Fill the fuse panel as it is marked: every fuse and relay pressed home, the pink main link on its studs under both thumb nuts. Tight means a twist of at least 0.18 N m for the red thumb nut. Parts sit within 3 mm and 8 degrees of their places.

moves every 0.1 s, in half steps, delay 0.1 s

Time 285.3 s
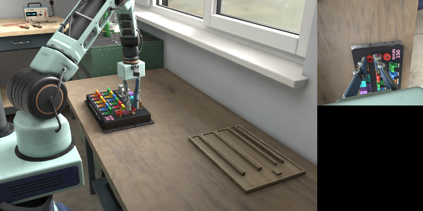C525 R472641560499600501408499462023e467519489

R500500500500604500500
R500500500500604500500
R500500500500604500500
R500500500500604500500
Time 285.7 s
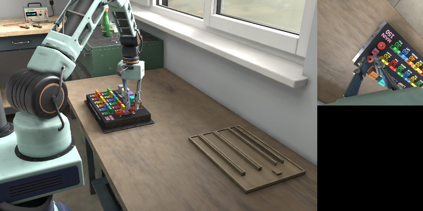C525 R472641560499600501404499528023e462517491

R500500500500604500500
R500500500500602500500
R500500500498604499500
R500500500498604499500
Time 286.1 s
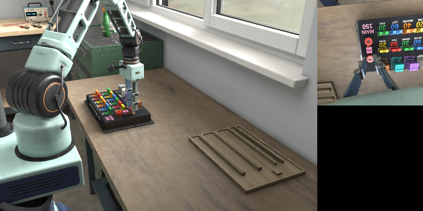C525 R472641561499600500460499592023e453516494

R500500500500604500500
R500500500501604498500
R500500500498604499500
R500500500500604500500
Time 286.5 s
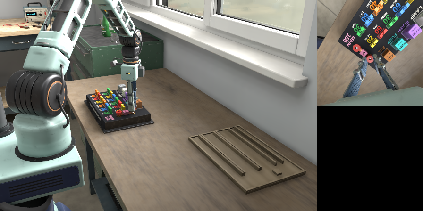C525 R472641561498600500537500593023e446516497

R500500500500602500500
R500500500498602499500
R500500500498604499500
R500500500498600499500
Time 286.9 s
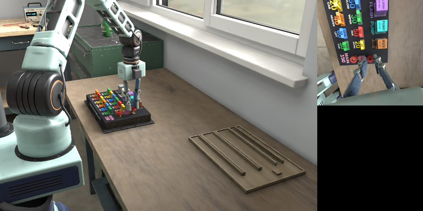C525 R472641561498600501591501541023e440517500

R500500500500582500500
R500500500500558500500
R500500500498530499500
hold
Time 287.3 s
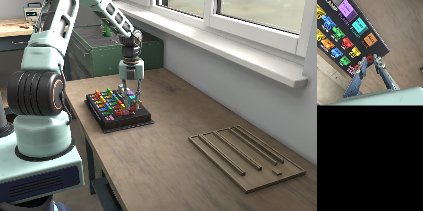C525 R472642561498600500600502497023e436518501

hold
R498500499500496500510
R498500499500490500507
R500500500500468500500
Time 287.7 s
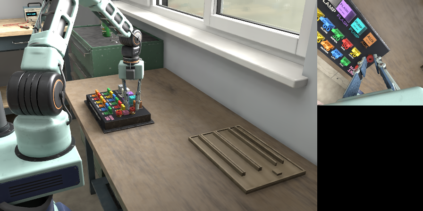C525 R472642561498600500600502499030e435518501

R500500500500444500500
R503500499500420500500
R501500498500402500500
R502500501502394501500
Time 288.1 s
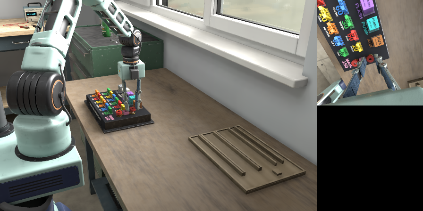C525 R472642560499600500589501545031e439517500

R500498500502394501500
R500498500500392500500
R500500500500392500500
R500502500500394500500
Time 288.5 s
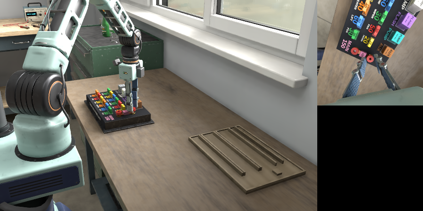C525 R472641561499600500520500598031e447516497

R500500500500394500500
R500500500500392500500
R500500500500394500500
R500500500499394502500
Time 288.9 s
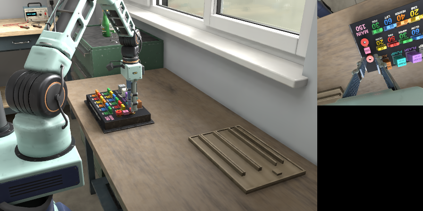C525 R472641560499600501443499582031e454516494

R500500500499394502500
R500500500500392500500e540506487
R500500500500394500500
R500500500500394500500
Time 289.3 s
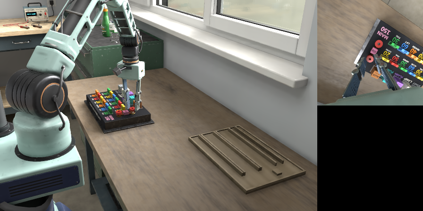C525 R472641561499600500401499517031e462517491

R500502500500392500500
R500502500500394500500
R500500500500394500500
R500500500500394500500
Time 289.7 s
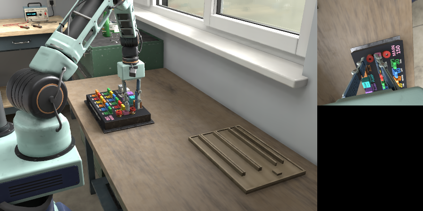C525 R472641561499600501419500441031e469519489

R500500500500392500500
R500500500500392500500
R500500500500394500500
R500502500500394500500
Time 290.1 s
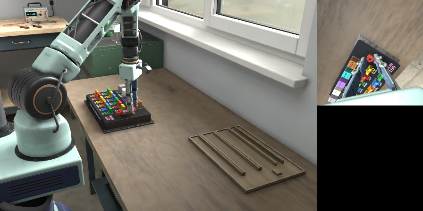C525 R472641560499600501477501403031e474522487

R500500500500394500500
R500500500500394500500
R500500500500396500500
R500502500500406500500
